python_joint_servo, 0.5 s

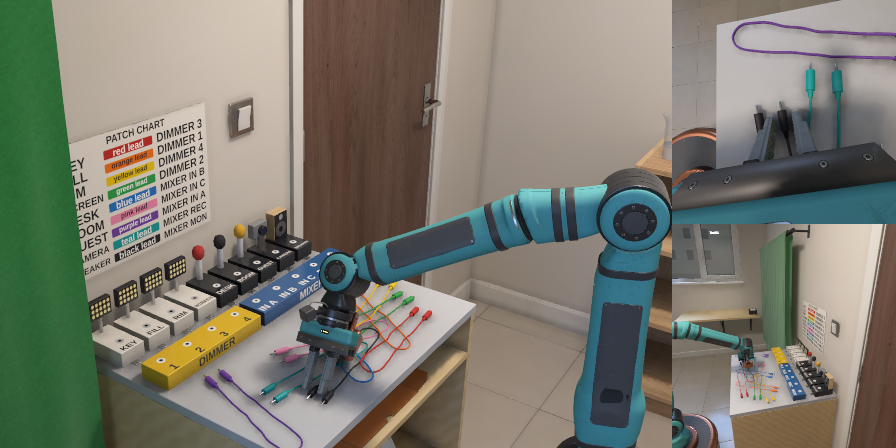R joints -42 -4 121 37 61 84, 389 452 17, -27 47 -84, 87 49 0, 24. Camera -710 1126 949, 76 -50 -41, -54 -84 2
arm.servo_j([-0.730, -0.062, 2.105, 0.651, 1.060, 1.473])
arm.gripper.move(0.024)

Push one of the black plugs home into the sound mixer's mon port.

arm.servo_j([-0.728, -0.063, 2.108, 0.660, 1.056, 1.463])
arm.gripper.move(0.000)
